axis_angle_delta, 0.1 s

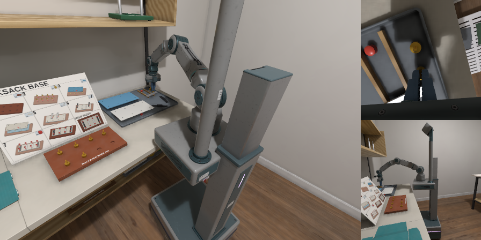R 722 -78 33, 0 0 -100, -9 -100 0, 4. Base. Camera -375 513 593, 64 -53 -56, -59 -80 8

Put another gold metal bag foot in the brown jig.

position: -0.1 0.1 1.9; gripper: 0.0
base: 0.0 0.0 0.0
